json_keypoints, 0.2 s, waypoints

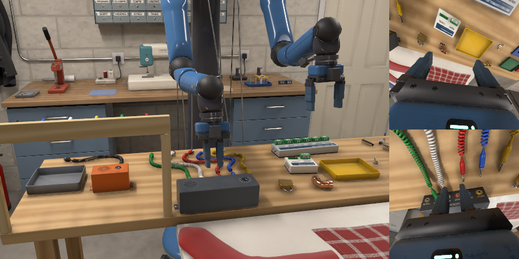R 598 -244 73, 28 -4 -96, 15 99 0, 26. L 627 110 227, 14 0 -99, 0 100 0, 94. Base. Camera 1419 -595 498, -89 31 -34, 33 94 0
{"right": {"points": [563.8, -238.8, 188.1, 594.0, -266.5, 73.0, 601.0, -220.8, 73.1]}, "left": {"points": [609.8, 109.6, 345.8, 626.8, 166.8, 227.1, 626.7, 52.8, 227.0]}, "base": [0.0, 0.0, 0.000]}

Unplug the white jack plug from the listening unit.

{"right": {"points": [580.5, -269.0, 174.6, 616.4, -297.8, 61.4, 623.4, -252.1, 61.4]}, "left": {"points": [610.7, 108.8, 345.3, 627.7, 166.1, 226.7, 627.6, 52.1, 226.4]}, "base": [-0.1, 0.0, 0.000]}
